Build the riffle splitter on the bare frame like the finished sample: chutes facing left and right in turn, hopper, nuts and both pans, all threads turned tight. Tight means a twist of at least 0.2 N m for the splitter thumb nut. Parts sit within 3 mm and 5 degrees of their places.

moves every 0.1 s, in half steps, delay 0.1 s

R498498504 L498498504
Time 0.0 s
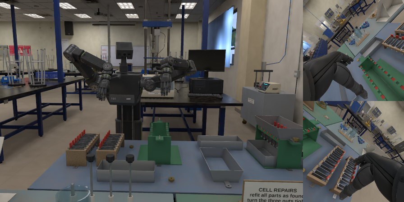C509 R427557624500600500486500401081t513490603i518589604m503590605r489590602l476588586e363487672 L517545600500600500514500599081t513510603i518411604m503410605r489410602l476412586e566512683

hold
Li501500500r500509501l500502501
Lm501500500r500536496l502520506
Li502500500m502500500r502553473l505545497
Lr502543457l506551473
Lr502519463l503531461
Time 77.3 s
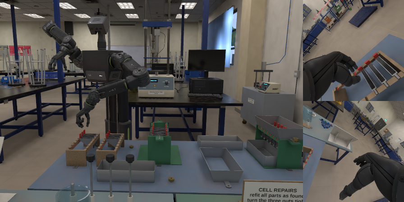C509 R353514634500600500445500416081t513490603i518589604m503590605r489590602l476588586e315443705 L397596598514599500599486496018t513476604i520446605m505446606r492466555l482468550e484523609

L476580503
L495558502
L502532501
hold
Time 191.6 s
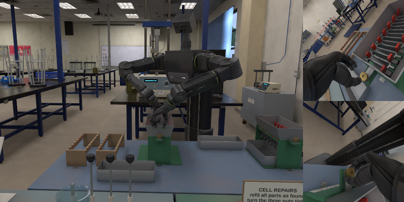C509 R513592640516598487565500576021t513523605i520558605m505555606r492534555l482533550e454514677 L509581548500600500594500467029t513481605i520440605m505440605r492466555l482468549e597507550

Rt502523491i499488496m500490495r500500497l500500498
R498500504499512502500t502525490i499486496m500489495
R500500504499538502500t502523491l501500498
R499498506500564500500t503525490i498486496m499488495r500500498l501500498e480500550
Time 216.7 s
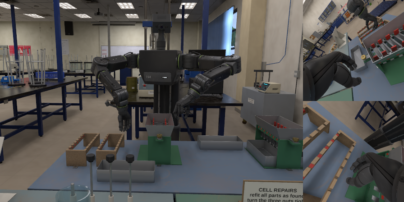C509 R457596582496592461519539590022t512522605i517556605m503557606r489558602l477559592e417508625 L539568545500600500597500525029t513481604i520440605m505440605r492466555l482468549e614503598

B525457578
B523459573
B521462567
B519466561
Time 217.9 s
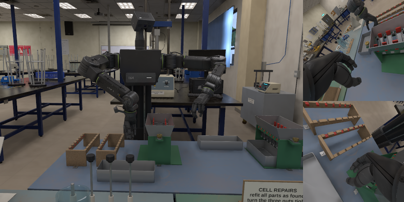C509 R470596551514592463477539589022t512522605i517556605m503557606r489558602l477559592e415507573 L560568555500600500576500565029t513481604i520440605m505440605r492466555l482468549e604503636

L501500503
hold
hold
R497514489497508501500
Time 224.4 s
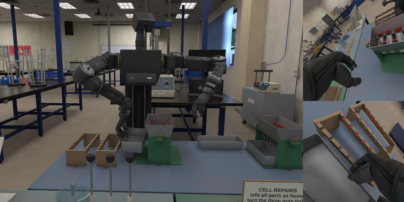C509 R461611596548588503412548494002t513532604i517548606m504547605r490542602l477543592e407517576 L560568555500600500576500565029t513481604i520440605m505440605r492466555l482468549e604503635

R520500501498490492500
hold
hold
hold
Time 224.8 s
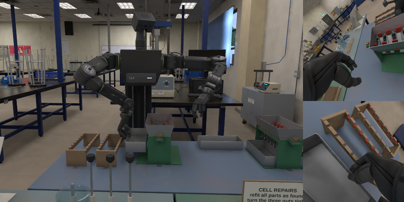C509 R464611596550586505414550489002t513532604i517547606m504547605r490542602l477543592e408517576 L560568555500600500576500565029t513481604i520440605m505440605r492466555l482468549e604503635

hold
R512508502
R527522501
R538544500
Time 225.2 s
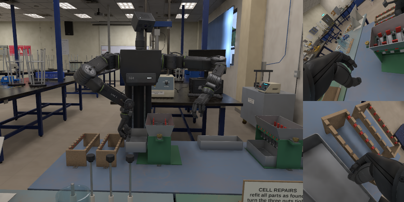C509 R465612596550586505414550489002t513532604i517548606m504547605r490542602l477543592e409518576 L560568555500600500576500565029t513481604i520440605m505440605r492466555l482468549e604503635

R541560499
R549558501
R556544501
R555528500
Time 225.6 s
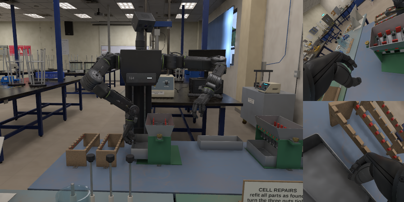C509 R473622595550586505414550489003t513532604i517548606m504547605r490542602l477543592e417525576 L560568555500600500576500565029t513481604i520440605m505440605r492466555l482468549e604503635

R546518500
R527510501
R511506501500502500500t499509497i500492497m500498500r500499499
Rt500503499i500497499m500499500r500499500
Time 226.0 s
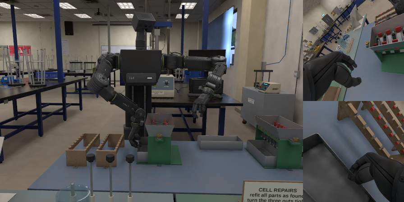C509 R481625595550586505414550489003t513532604i517548606m504547605r490542602l477543592e425530577 L560568555500600500576500565029t513481604i520440605m505440605r492466555l482468549e604503635

Rt500499500i500501500m500501500r500501500l500501500
Rt500499500i500501500m500502500l500502500
Rt500499500i500502500m500503500r500502500l500503500
Rt500498500i500502500m500503500r500503500l500503500
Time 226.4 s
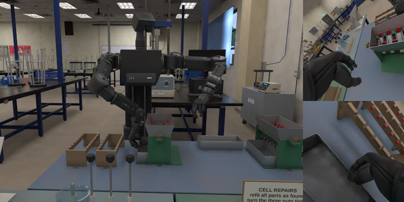C509 R481626595550587505414550490006t513530604i517549606m504548605r490543602l477544592e426530577 L560568555500600500576500565029t513481604i520440605m505440605r492466555l482468549e604503635

Rt500495500i500506500m500505500r500507500l500507500
Rt500495500m500505500r500511500l500510500
Ri500503499
Rl500506500
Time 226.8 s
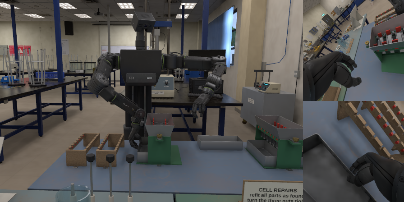C509 R481626595550587505414550490016t513525604i518555606m504553605r489552602l476553592e426530577 L560568555500600500576500565029t513481604i520440605m505440605r492466555l482468549e604503635

R499496502
R496478503
R492454502
R467428503
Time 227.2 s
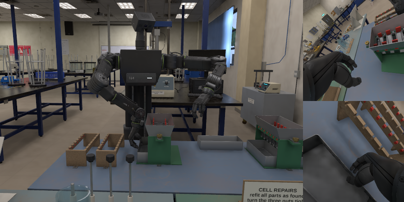C509 R481624595550586505414550490017t513524604i518555605m504554605r489555602l476557592e426529577 L560568555500600500576500565029t513481604i520440605m505440605r492466555l482468549e604503635

R439414504
R429422505
R435440506
R459466505
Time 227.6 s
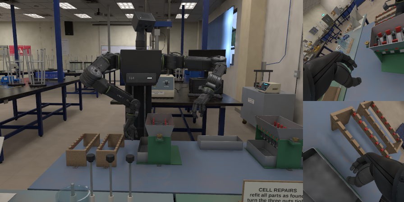C509 R472611595550586505414550490018t513524604i518555605m504554605r489555602l476557592e417520575 L560568555500600500576500565029t513481604i520440605m505440605r492466555l482468549e604503635

R480484503
hold
hold
hold
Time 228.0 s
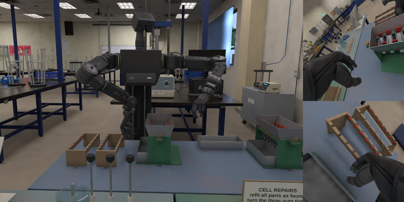C509 R468608596550586505414550490018t513524604i518555605m504554605r489555602l476557592e412516575 L560568555500600500576500565029t513481604i520440605m505440605r492466555l482468549e604503635

hold
Lt500501500i500499500
Lt500507501i500492502m500495501r500501504l500500502
Lt500517502i499483502m500486502r499499521l501503510
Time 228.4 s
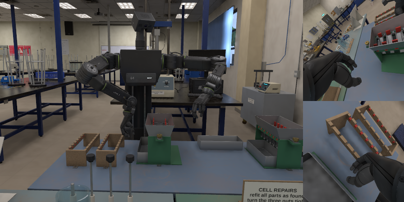C509 R468608596550586505414550490018t513524604i518555605m504554605r489555602l476557592e412516575 L560568555500600500576500565030t513482604i520439605m505440605r492466556l482468550e604503635

Lt500524500i498476499m499477501r498477542l499491532
Lt500522497m498480500r497454541l495464539
Li499489497m498484498r499447523l493445523
Lr500465504l494458505
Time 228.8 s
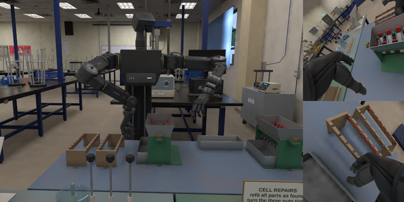C509 R468608596550587505414550490018t513524604i518555605m504554605r489555602l476557592e412516575 L560568555500600500576500565079t512507604i518414605m504416607r489436603l479448590e604503635

Lm500496499l500480496
Lr500494499l501493497
Ll501495497
hold
L504504509501496498500
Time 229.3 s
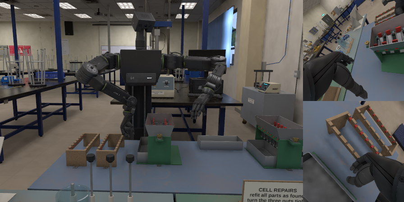C509 R468608596550587505414550490018t513524604i518555605m504554605r489555602l476557592e412516575 L560568555500600500576500565081t512511603i518413605m503411605r490410602l477415587e604503635

L517516523505490496500
L538536548509480491500t500490501i500505500m500506500r500506500l499505503
L562558574514468487500t500484501i500511500m500511500r500512500l500510505
L582578596518460483500t500485501i500510500m500512500l500511504
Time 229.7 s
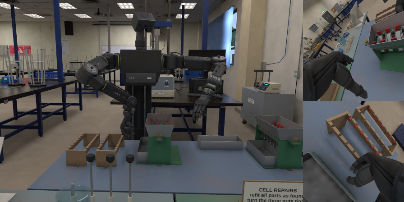C509 R468608596550586505414550490018t513524604i518555605m504554605r489555602l476557592e412516575 L563571558502600502573497569081t512508604i518415605m503412605r490411603l477416588e605503638

L594588608521454482500t500488500i500506499m500512500r500511499l500511502
L599592612523452483500t500487500i500507499m500512500r500511500l500511500
L599592612525450484500t500487500i500510500m500512500r500512500l500511500
L600592610528452486500t500488500i500511500m500512500r500512500l500510500
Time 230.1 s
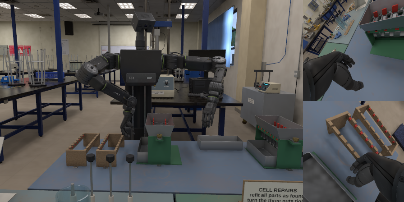C509 R469608596550587505414550490018t513524604i518555605m504554605r489555602l476557592e412516575 L579585576509598515552482583050t512490605i518426606m503428605r490427602l477432592e608505651

L600592610529452488500t500495500i500512500m500511500r500512500l500505500
L600592610528452490500t500497500i500506500m500505500r500505500l500503500
L600590610527452492500t500498500i500506500m500504500r500505500
L588580598524458493500t501494498i500504499m500502499
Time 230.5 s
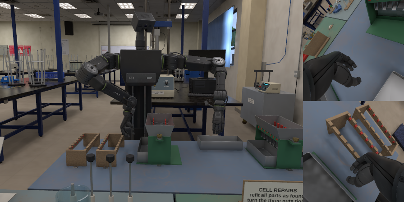C509 R468608596550586505414550490018t513524604i518555605m504554605r489555602l476557592e412516575 L596601595509594534525465590027t512480605i518440606m504441605r490440602l477440592e609506659

L570562576521466495500t500499500i500503500m500502500e499506488
L544538549514478496500t500495499i500504499m500502500e499504486
L522516523t501489497i500506498m500503499
Lt500502500i500499500m499500500
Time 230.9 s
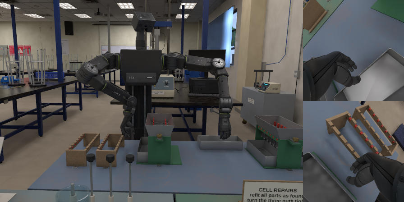C509 R469608596550587505414550490018t513524604i518555605m504554605r489555602l476557592e412516575 L609613610502588547504453588020t513476604i518444605m504443605r490443602l477441592e609508659

L498500504m500499500
Lt499507502
hold
L497500501
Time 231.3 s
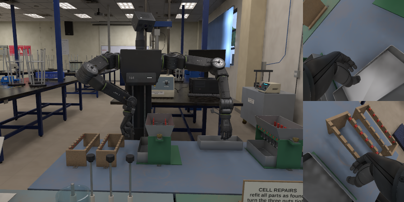C509 R468608596550587505414550490018t513524604i518555605m504554605r489555602l476557592e412516575 L610614611502588548502452588021t513477604i518444605m503444605r490443602l477441592e609508659

L497510501
L497524501
L499542502
L500554500t500498500i500502500m500502500r500502500l500502500
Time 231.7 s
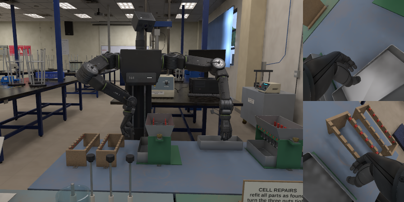C509 R468608596550587505414550490018t513524604i518555605m504554605r489555602l476557592e412516575 L610616611502588548503452588022t512478604i518444605m504444605r490443602l477441592e609509657

L497554501t500495499i500501500m500501500e490536463
L497546501t500497500i500501500m500501500r500502500l500502500
L496528503t500496500i500504500m500504500r500505500l500505500
L499514502r500505500l500505500
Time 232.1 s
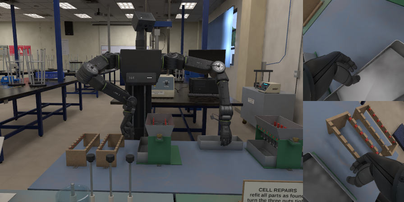C509 R468608596550587505414550490018t513524604i518555605m504554605r489555602l476557592e412516575 L610625610502588548503452588017t513474604i518445605m504445605r490445602l477443592e607513651

Lt500496500i500505500m500504500r500505500l500505500
L499500502500500500500t500496500i500505500m500504500r500505500l500506500
L497498501t500498500i500505500m500504500r500505500l500506500
Lt500501500i500505500m500504500r500505500l500506500
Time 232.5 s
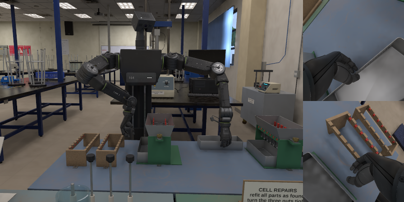C509 R468608596550587505414550490018t513524604i518555605m504554605r489555602l476557592e412516575 L610627611502588548503452588009t513471605i518450605m504450605r490451602l477450592e607515650

Li500505500m500505500r500505500l500504500
Lt500501500i500505500m500505500
Li500501500m500505500
L498494504t501493498i499503498m500500499r500503500l501503500
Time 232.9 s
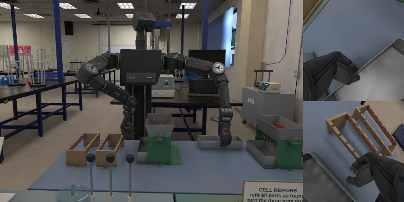C509 R468608596550587505414550490018t513524604i518555605m504554605r489555602l476557592e412516575 L610627610502588548503452588006t513473605i518455606m504455605r490457603l476456592e607515650

L498476504t501486496i499505497m500500499
L498454504t502482494i499506497m500501498
L497422501500498500500t501484495i500506497m500502499r501505498
L492400498500492500500t501485495i500507497
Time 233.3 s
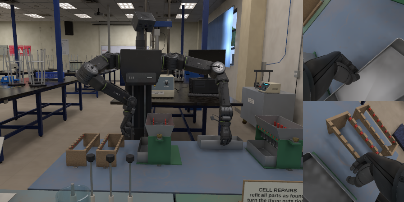C509 R469608596550587505414550490018t513524604i518555605m504554605r489555602l476557592e412516575 L610624611502588548503452588003t513472604i517456606m503455605r489457604l477458592e607513652

L478388486500470500500i500507496m500502499
L462384473502444501500
L441396457502422501500
L423414449502410501500
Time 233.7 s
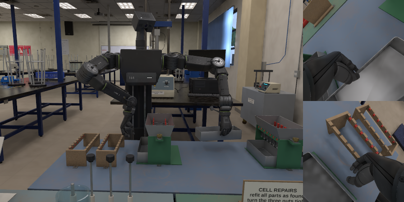C509 R469608596550587505414550490018t513524604i518555605m504554605r489555602l476557592e411516575 L607607609495588547490453588002t513470604i518455606m503456604r490458603l477459592e609506663

L400440449502406501500i499510496
L387462453502404501500
L376482460502404501500
L371498469502402501500t499488496r500502499
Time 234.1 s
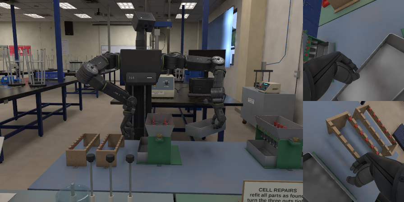C509 R468608596550587505414550490018t513524604i518555605m504554605r489555602l476557592e412516575 L592596600472588538447453570002t514470604i518454606m503455604r490460603l477459592e609505662

L370508475499406502500e487522411
L377518484499414502500
L404538489499436502500
L437560495501460503500
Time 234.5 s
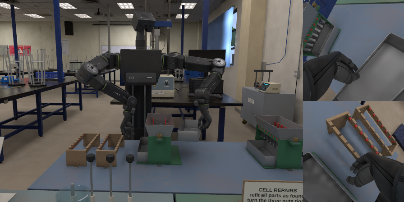C509 R468608596550587505414550490018t513524604i518555605m504554605r489555602l476557592e412516575 L570597594456588517418453533002t514469604i518454606m503456604r490460602l477459592e607509648

L465570502501480503500
L480564503
L489542503
hold
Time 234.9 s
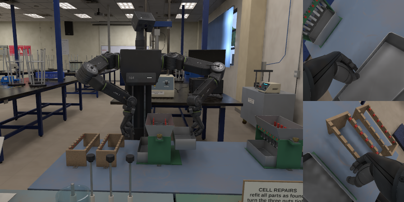C509 R468608596550587505414550490018t513524604i518555605m504554605r489555602l476557592e412516575 L561608593453588509414452517002t513470604i518454606m503456604r490460602l477459592e604515639

hold
hold
hold
L480502503503500504500
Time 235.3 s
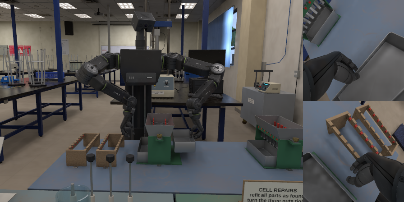C509 R468608596550587505414550490018t513524604i518555605m504554605r489555602l476557592e412516575 L561611593453588509414452517002t513470604i518454606m503456604r490460602l477459592e603517637

L461514504506498506500t498488495i498511495
L448538504506498506500
L444558504e466540450
L439562504
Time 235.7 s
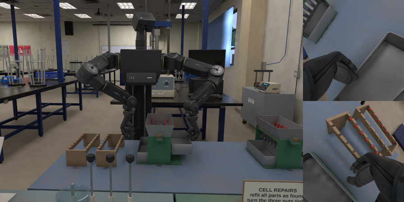C509 R468608596550587505414550490018t513524604i518555605m504554605r489555602l476557592e412516575 L555615593451587511415450515002t512470604i516455605m503456604r490461602l477459592e601519634

L435552503501500503500
L438536505
L447522506
L466512504
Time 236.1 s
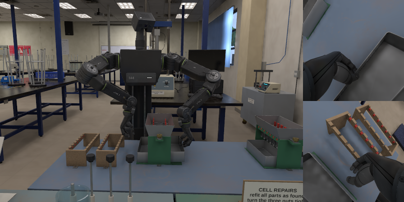C509 R468608595550587505414550490018t513524604i518555605m504554605r489555602l476557592e412516575 L545624593451586512415450515002t512470604i516455605m503456604r490461602l477459592e595527626

L483506502500500500500t499491497i500508497r500500499
Lt500497499i500503499m500501500r500501500
Lt500501500i500499500m500499500r500499500l500499500
Lt500501500i500499500m500498500l500498500
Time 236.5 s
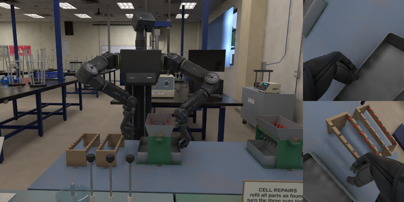C509 R468608596550586505414550490018t513524604i518555605m504554605r489555602l476557592e412516575 L542626593451587512415450515003t512471604i516454605m503456604r489460602l477459592e592530624

Lt500502500i500498500m500497500r500498500l500497500
Lt500502500i500498500m500497500r500498500l500497500
Lt500505500i500493500m500493500r500493500l500495500
Li501494500r500489500l501492500
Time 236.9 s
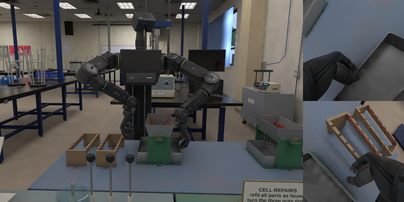C509 R468608596550586505414550490018t513524604i518555605m504554605r489555602l476557592e412516575 L542625593451586512415450515009t512473604i516451605m503452604r489458602l477455592e592529624

Lt500502501m500495501r500492500l500491500
Li501498500m500497501r500492500l500494500
L499496502i501499500l499495500
L499476502
